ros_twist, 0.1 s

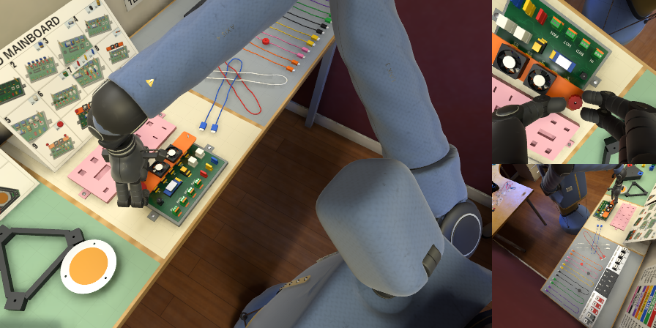R 552 211 808, 0 -1 -100, -80 60 0, 23, tips 0 -24 159, 15 22 160, -15 21 160. Base. Camera 72 258 1618, 41 -31 -85, -57 -82 3

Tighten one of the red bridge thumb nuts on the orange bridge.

twist: {linear: {x: 0.000, y: 0.008, z: 0.000}, angular: {x: -0.01, y: -0.01, z: 1.89}}
gripper: {position: 0.023}
thumb: {thumb_x: 0.000, thumb_y: 0.000, thumb_z: 0.000}
index: {index_x: 0.000, index_y: 0.000, index_z: 0.000}
middle: {middle_x: 0.000, middle_y: 0.000, middle_z: 0.000}
cmd_vel: {linear: {x: 0.000, y: 0.000}, angular: {z: 0.00}}
